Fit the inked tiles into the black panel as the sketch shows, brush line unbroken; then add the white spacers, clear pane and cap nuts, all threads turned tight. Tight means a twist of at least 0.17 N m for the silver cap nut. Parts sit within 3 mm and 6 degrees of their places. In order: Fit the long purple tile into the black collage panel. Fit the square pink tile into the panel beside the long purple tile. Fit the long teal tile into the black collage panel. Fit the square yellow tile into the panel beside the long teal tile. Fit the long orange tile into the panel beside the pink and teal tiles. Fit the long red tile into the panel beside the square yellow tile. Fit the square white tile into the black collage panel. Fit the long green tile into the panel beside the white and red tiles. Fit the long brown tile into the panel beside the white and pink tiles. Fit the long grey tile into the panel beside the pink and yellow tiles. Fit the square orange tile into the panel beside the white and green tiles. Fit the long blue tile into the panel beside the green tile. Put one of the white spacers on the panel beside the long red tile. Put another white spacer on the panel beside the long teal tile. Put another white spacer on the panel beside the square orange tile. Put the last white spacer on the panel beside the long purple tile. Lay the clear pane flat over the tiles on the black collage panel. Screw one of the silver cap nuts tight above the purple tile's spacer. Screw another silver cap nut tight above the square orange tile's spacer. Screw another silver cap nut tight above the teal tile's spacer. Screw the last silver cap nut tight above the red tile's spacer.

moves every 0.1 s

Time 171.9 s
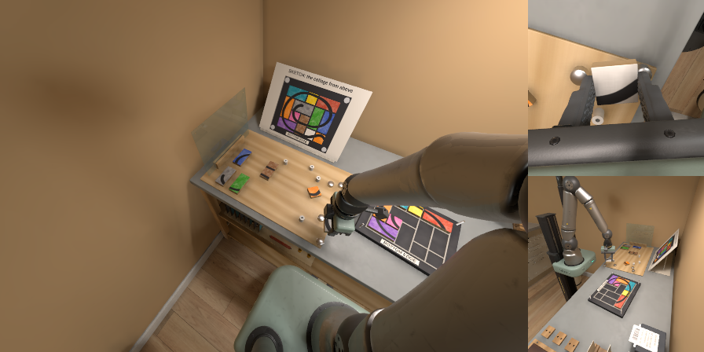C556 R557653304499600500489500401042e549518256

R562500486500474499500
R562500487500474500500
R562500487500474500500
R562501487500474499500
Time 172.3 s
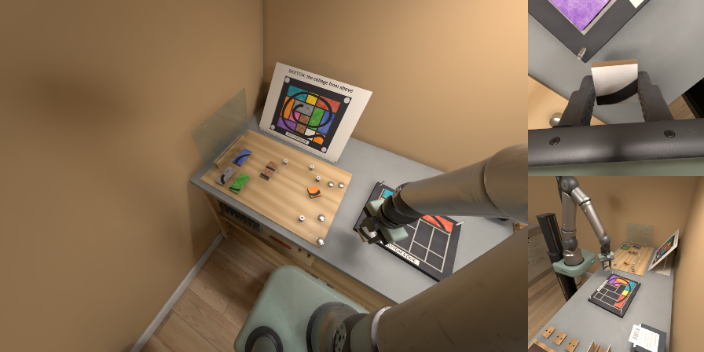C556 R585653297499600500529501404042e558519255

R561501487500474499500
R562500488500474499500
R562500487500474499500
R555502488500476499500
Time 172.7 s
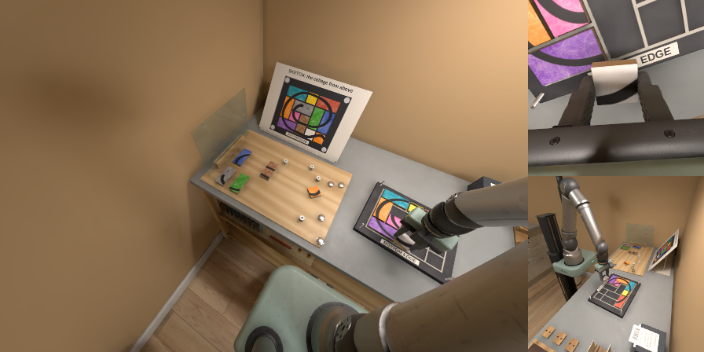C556 R612653291499600500564501423042e570522257

R546505490500480499500
R530511494499486499500
R515514497499493500500
R505509499500497500500
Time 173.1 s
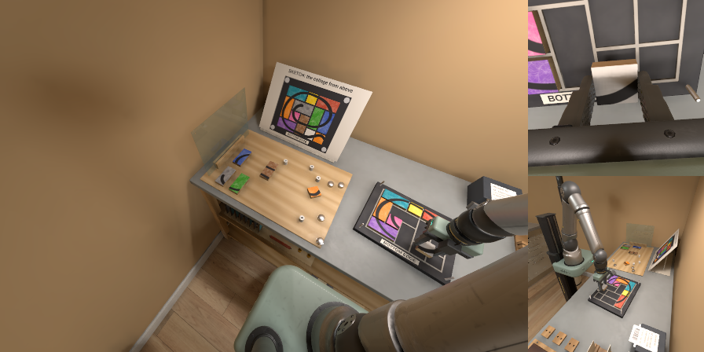C556 R626657288499600499579500439042e581526259

R501503500
hold
hold
R500507500
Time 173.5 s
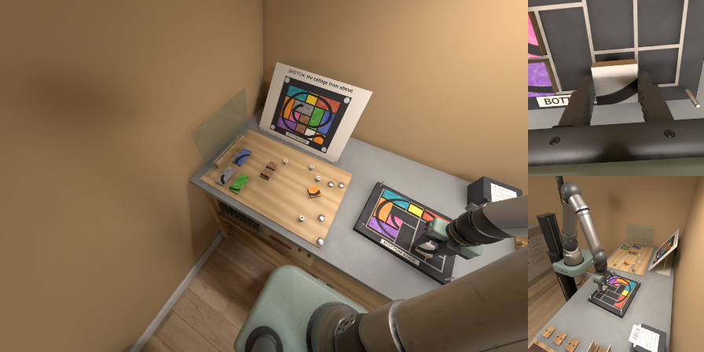C556 R626658288500600500580500439042e581527259

R500514500500499500500
R500514500
R499510500
R499507500
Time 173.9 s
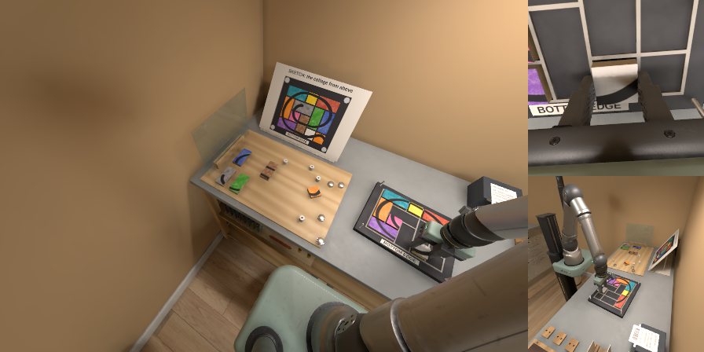C556 R626664288500600500580500440042e585529262

R500505500
hold
hold
R500500500500500500510
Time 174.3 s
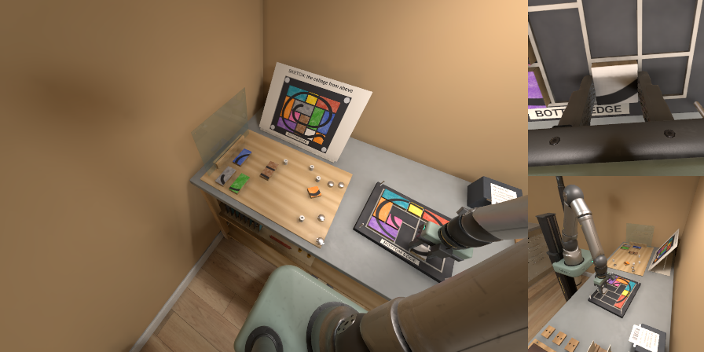C556 R626665288500600500580500440042e586530262

hold
hold
hold
R500499500
R500492500
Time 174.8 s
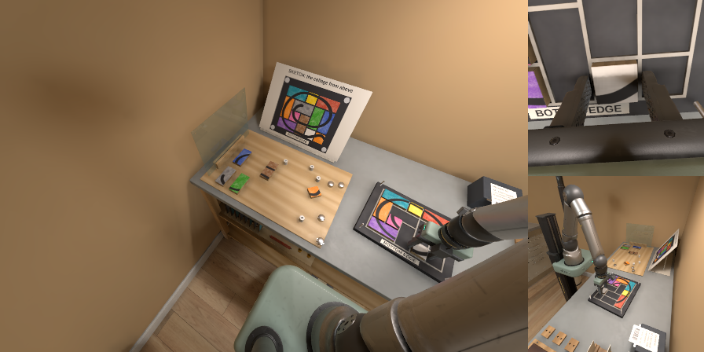C556 R626664288500600500580500440052e586530262

R499484501
R493476503
R485473507500499500500
R470481513
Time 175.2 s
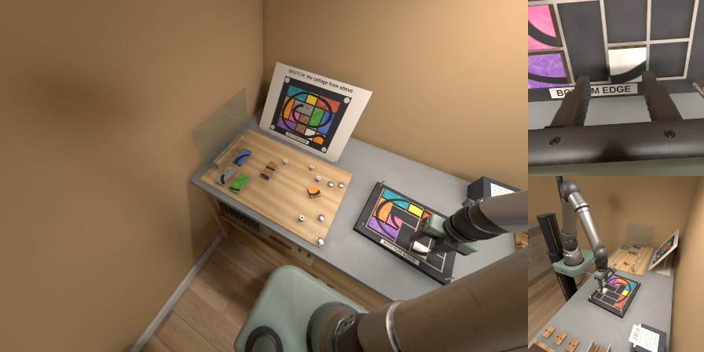C556 R621654291500600500581500441052e578525258

R457492519500499500505
R448498523
R445500524
R444500525500499500500
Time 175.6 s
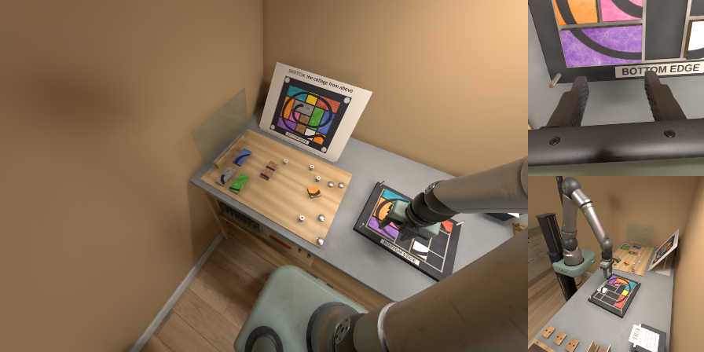C556 R598653301500600500581500442057e567521258

R443500525
R443500525500499501500
R444500525
R444501524500499500500
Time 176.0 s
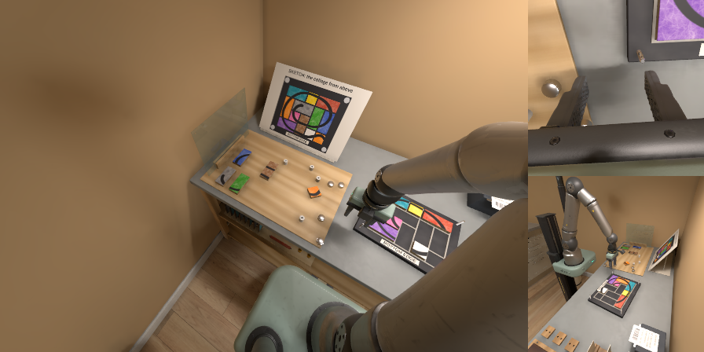C556 R573653312500600500582500443057e558521261

R443500524
R444500525500499501500
R444500525
R444500525
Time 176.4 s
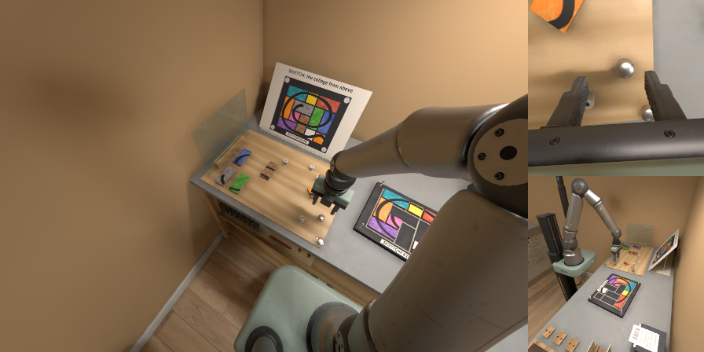C556 R548653323500600499583499444057e550522267

R443500525501499500500
R443500525
R444500525500499501500
R444500525500499501500
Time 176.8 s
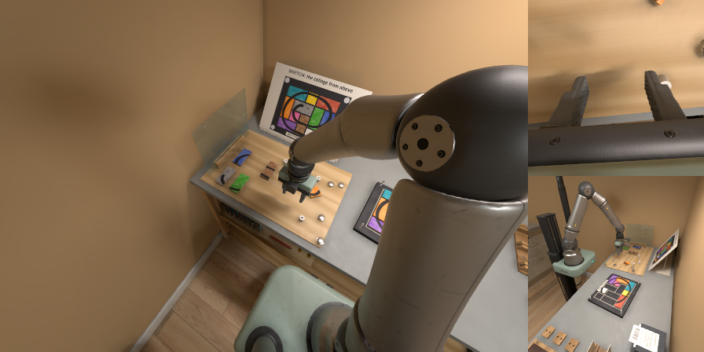C556 R523653334500600500583500445057e541526276

R443500524
R443500524500499500500
R444500525
R444500525501499500500
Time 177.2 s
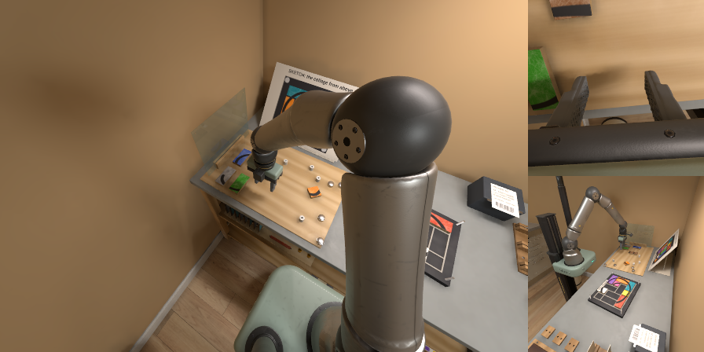C556 R497653345501600499584499446057e530533285

R445501524501499501500
R451502522500499501500
R459503518500499500500
R473508511
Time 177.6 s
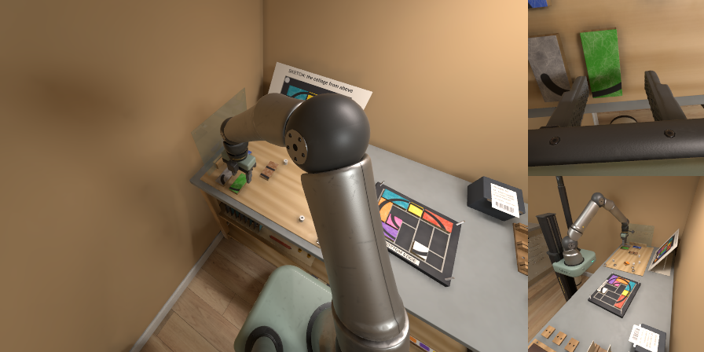C556 R479654353501600499585499447057e519542293

R487512506
R496508503
R499503500
hold
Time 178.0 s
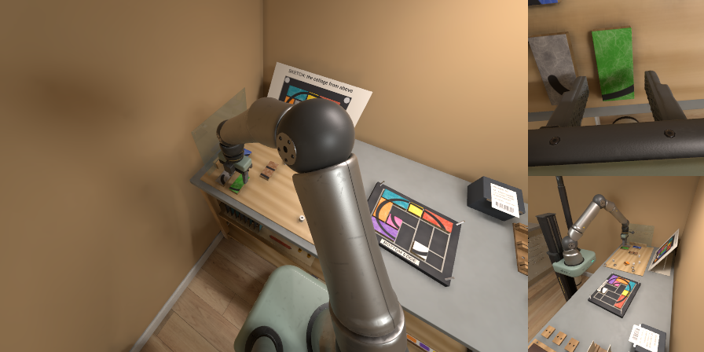C556 R475657355500600500585500447057e516545295

hold
hold
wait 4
R500510500
R500519500500499500500
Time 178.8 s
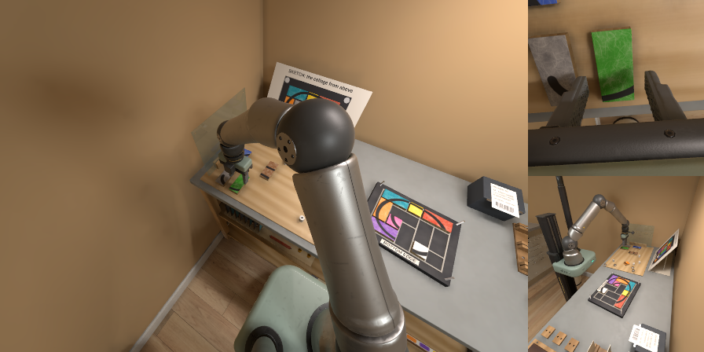C556 R475659355500600500585500447057e516546296

R500521500
R500518500
R499513500
R500507500
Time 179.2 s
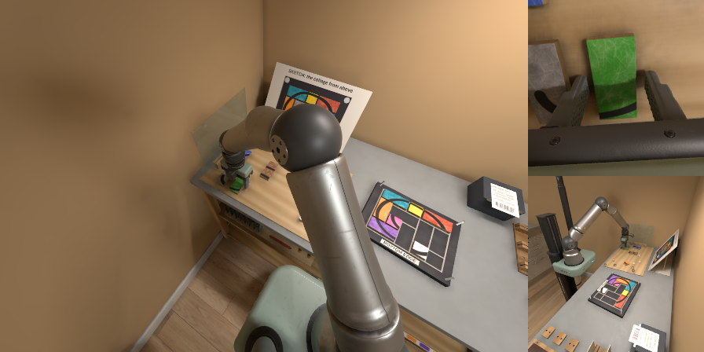C556 R475667355500600500585500448057e514549298

hold
hold
R500500500500500500473
hold
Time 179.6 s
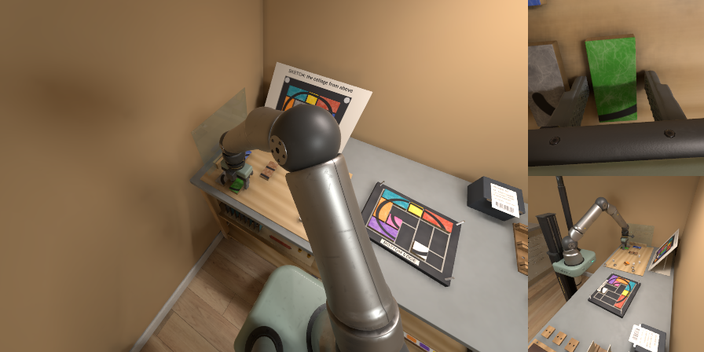C556 R475667355500600500585500448051e514550299

hold
hold
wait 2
R499491500
R501482500
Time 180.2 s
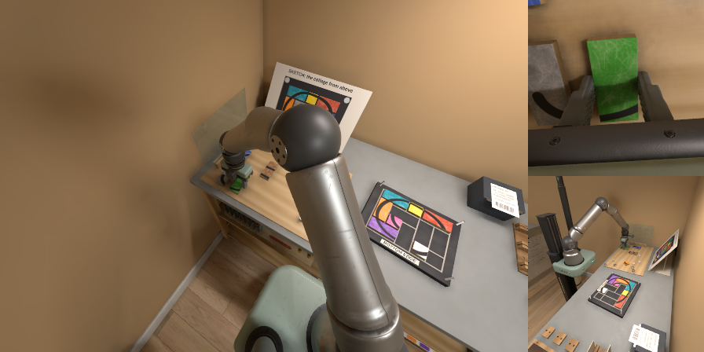C556 R475666355500600500585500448041e515549298

R508472498
R518467495500501500500
R533475489
R548489484500501500500
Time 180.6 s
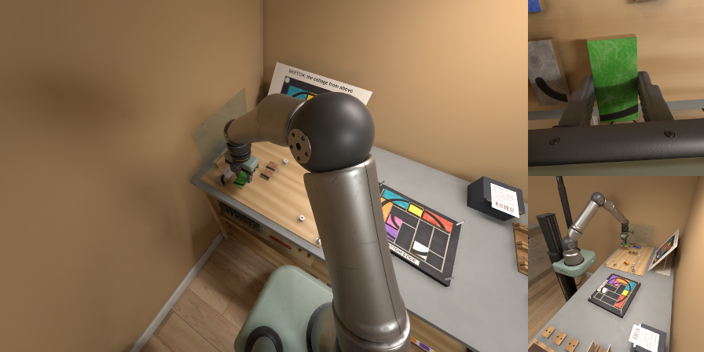C556 R484654352500600500585500447041e521540291

R556497482
R559499481499501500500
R560500481
R560500481499501500500
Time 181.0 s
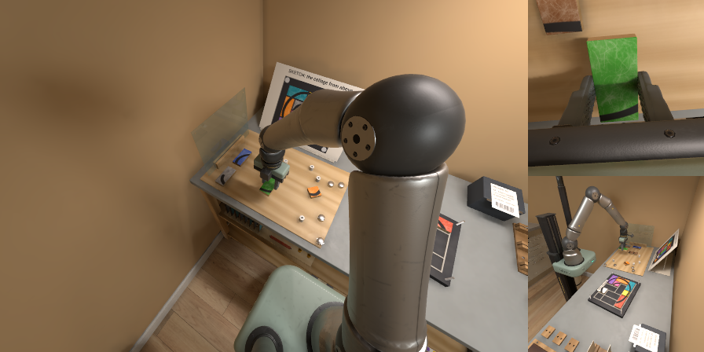C556 R509653344500600500584500446041e534531284

R560499481500501500500
R560499481500502499500
R560500481
R560500481
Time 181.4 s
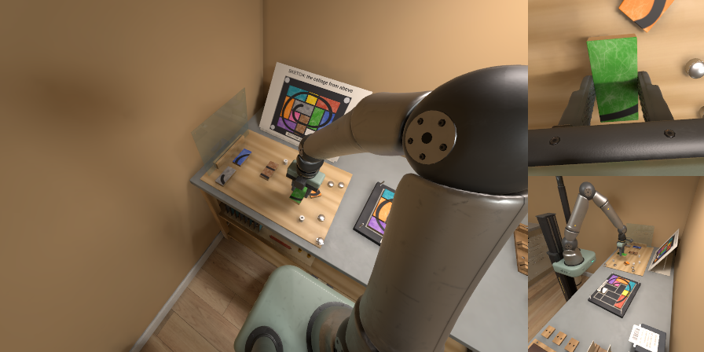C556 R536653335500600500583500444041e545526276

R561500480500501500500
R560500481
R560500481
R560500481499501499500
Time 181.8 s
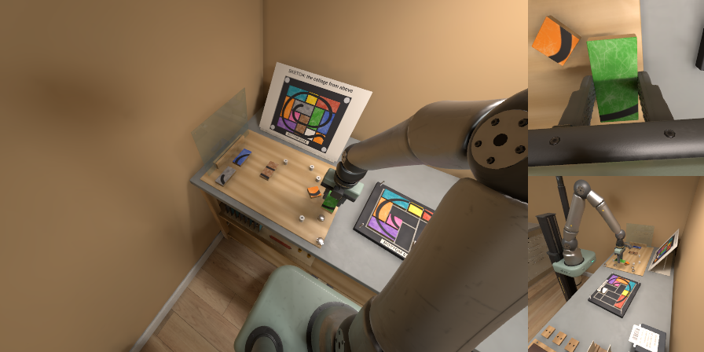C556 R563653327500600500583501444041e555524270

R560500480
R560500481500501500500
R560500481500502500500
R560500481
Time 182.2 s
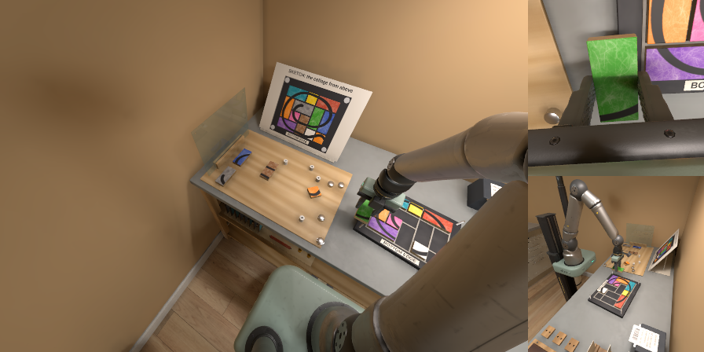C556 R590653318500600500581500442041e565524267

R560500481500501499500
R560500481
R560500481
R559500481500501500500e530509495
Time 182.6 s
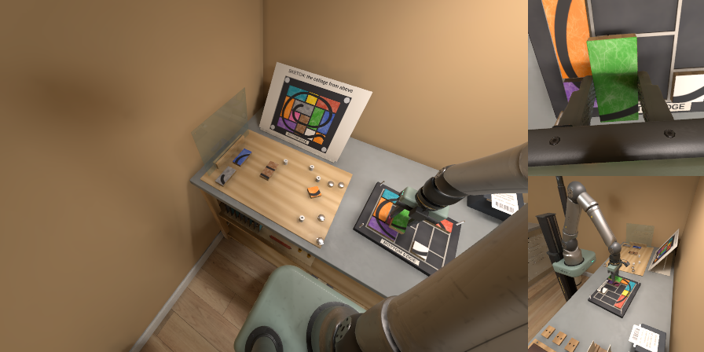C556 R616653309500600500581500441041e576527265

R554502483500502500500e529510496
R545505486e525510499
R529510491e519510502
R515514495
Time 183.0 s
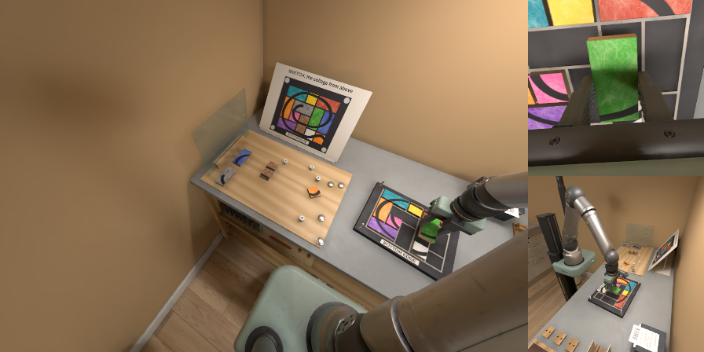C556 R636656303499600500580500440041e587531264

R505510499
R501503500500501499500
hold
hold
